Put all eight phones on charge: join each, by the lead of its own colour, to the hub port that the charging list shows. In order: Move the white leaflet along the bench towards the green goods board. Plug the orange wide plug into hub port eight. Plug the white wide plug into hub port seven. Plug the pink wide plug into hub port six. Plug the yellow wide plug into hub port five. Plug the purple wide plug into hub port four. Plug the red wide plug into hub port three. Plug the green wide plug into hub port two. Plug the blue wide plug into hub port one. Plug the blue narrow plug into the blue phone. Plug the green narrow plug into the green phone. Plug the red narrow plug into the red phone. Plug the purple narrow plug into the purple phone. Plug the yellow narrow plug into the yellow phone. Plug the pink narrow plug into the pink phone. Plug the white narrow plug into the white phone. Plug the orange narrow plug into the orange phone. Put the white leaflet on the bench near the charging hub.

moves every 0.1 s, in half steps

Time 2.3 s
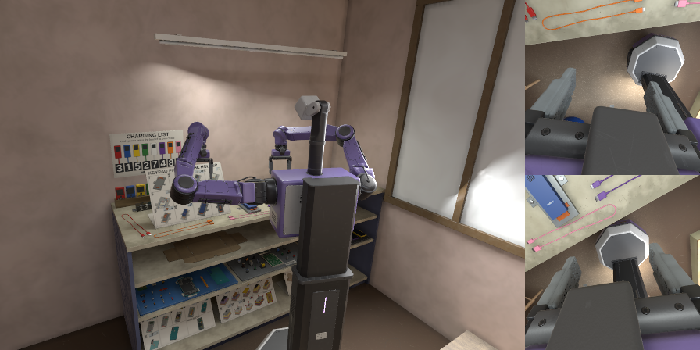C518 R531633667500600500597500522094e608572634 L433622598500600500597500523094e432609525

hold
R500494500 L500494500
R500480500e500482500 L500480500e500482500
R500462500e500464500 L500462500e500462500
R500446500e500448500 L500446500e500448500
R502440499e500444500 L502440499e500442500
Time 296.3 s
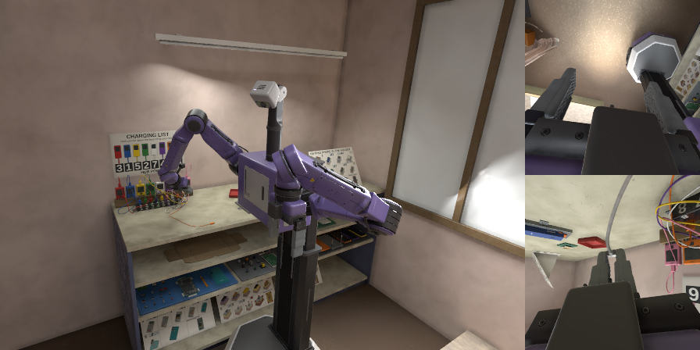C518 R408660654535565567407518531011e431554595 L520609428500600500449500586094e590595449

R431464548491426469500
R432464546496428468500
R432462546500428467500e511490504
R431462545505428466500e508492501
R431462545506428465500e507494500
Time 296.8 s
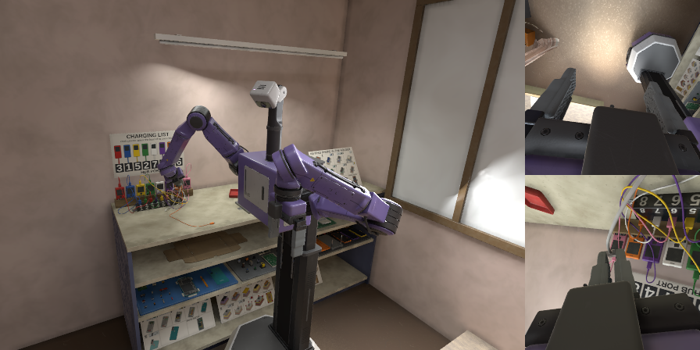C518 R392651665508562578414544474011e434551598 L520609428500600500449500586094e590595449

R434466542508430461500
R440470540509434458500
R450480533508436454500
R458488527504438449500
R467496523503438445500
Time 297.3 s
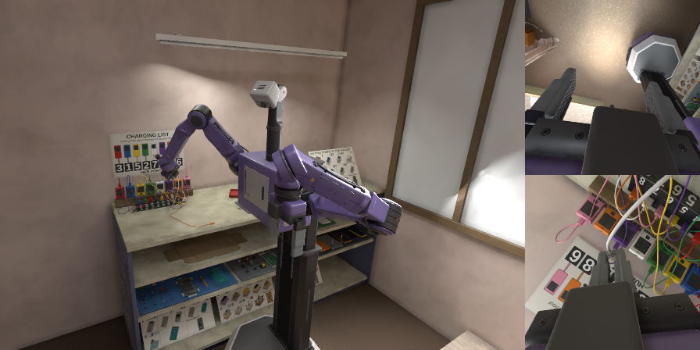C518 R380645673489559580449566444011e435550601 L520609428500600500449500586094e590595449

R472502519503440440500
R473504518504440439500
R475506517504440439500
R475504517505438441500e503498538
R475504517505438444500e503498538
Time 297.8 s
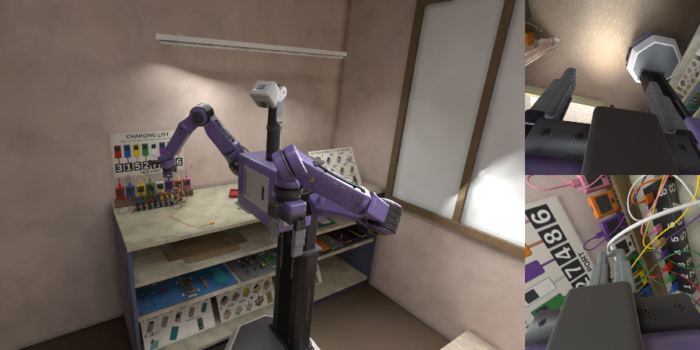C518 R374646677482564575511577437011e435549611 L520609428500600500449500586094e590595449

R478504517508436444500
R478504517508436444500
R478506517509434446500
R475504517509434446500
R475504517510434447500
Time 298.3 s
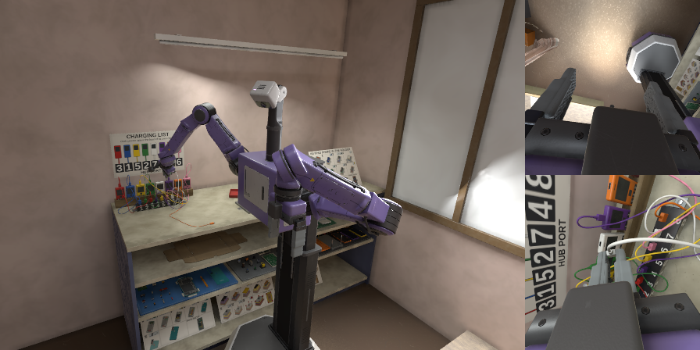C518 R368647681475570567572560465011e436549621 L520609428500600500449500586094e590595449

R475504517513432448500
R475504517513432450500
R475504517514430452500e505508539
R475504517515430454500e499508526
R476504515516430455500e498510524
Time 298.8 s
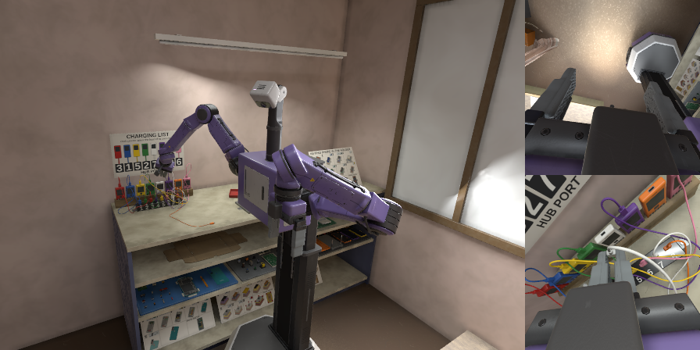C518 R362648685469574560595528514011e437550630 L520608428500600500449500586094e590595449

R478506517514436459500e499512526
R478508517513444465500e497514525
R477518525509460476500e488522524
R474526532506474485500
R475534539504486492500
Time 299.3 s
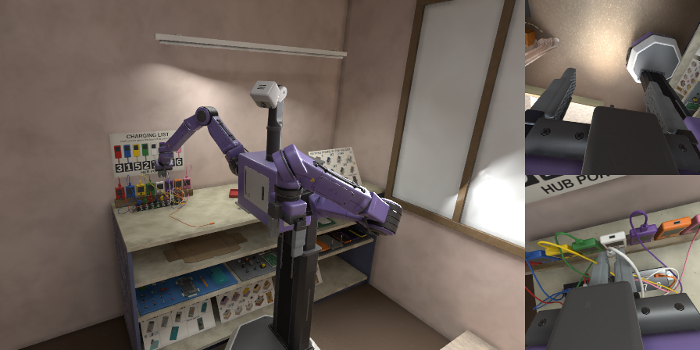C518 R358650689466577554587503549011e436554636 L520609428500600500449500586094e590595449

R473536541
R479532536
R483524528
R492514516
hold
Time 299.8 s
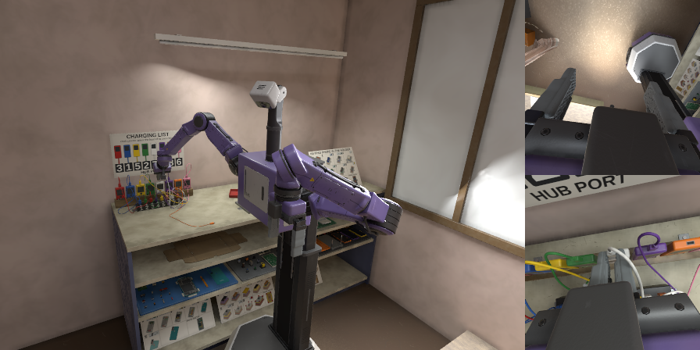C518 R353657697466577554585501553011e432562642 L520608428500600500449500586094e590595449

hold
hold
R500504500
R498510501
R498514501
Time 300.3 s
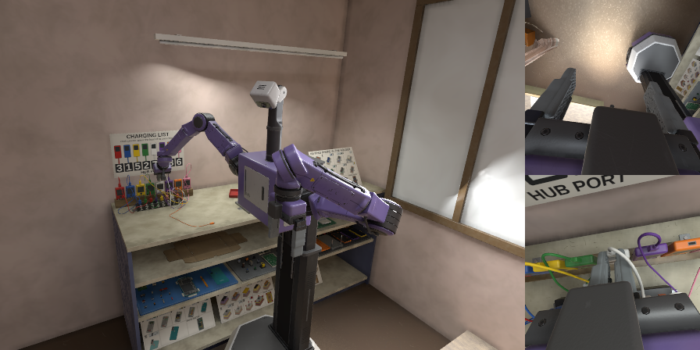C518 R353658697466577554585501553011e431562642 L520609428500600500449500586094e590595449

R498512501
R499508498
hold
hold
R500502500
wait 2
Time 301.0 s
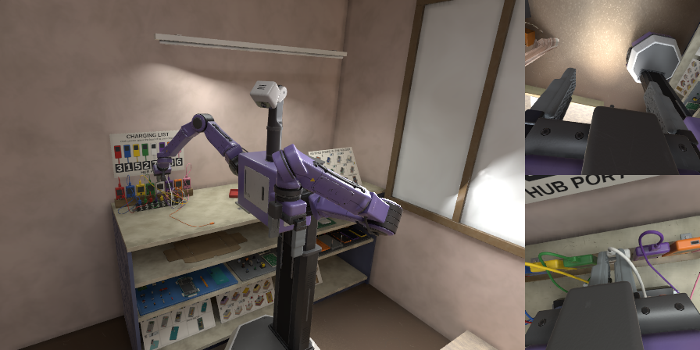C518 R353659697466577554585501553011e430563641 L520609428500600500449500586094e590595449

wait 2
R501508502499500498500
R500516503
R500522503498500497500
R500524503
R500524503
